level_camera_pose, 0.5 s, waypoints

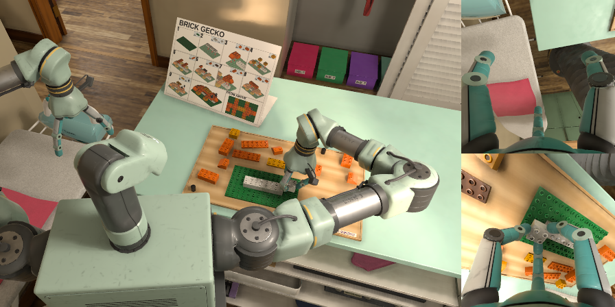R 201 907 657, -10 99 -6, -96 -8 26, 31, tips 0 -22 145, 21 13 146, -21 12 146. L -409 735 702, 0 100 0, 100 0 7, 142, tips 0 82 147, 71 -41 147, -71 -41 147. Base. Camera 970, 1 76 65, 100 -2 0
R550727414490599494404492526031t500500500i500500500m500500500 L398684426500600500600500507142t500500500i500500500m500500500 B500500500

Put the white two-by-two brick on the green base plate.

R551731415487599495404489527016t500505498i486496494m514496494 B501500500
